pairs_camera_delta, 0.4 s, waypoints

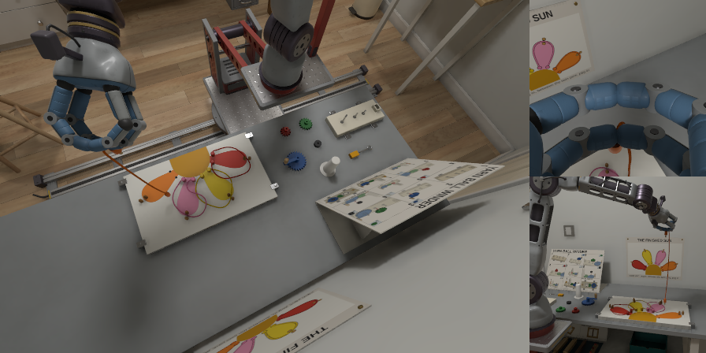R -250 -39 359, -9 98 18, -100 -7 -7, 0, tips 18 -5 131, 18 5 132, -18 6 131, -18 -8 131. Base. Camera 790, 9 -34 -94

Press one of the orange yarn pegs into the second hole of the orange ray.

position x=-53 y=+132 z=+66 rotation rx=-4.6 ry=-0.3 rz=-0.1 thumb thumb_x=+0 thumb_y=+7 thumb_z=-5 index index_x=+0 index_y=-10 index_z=-6 middle middle_x=+0 middle_y=-10 middle_z=-6 ring ring_x=+0 ring_y=+10 ring_z=-6 | base forward=+0 left=+0 turn_left=+0.0
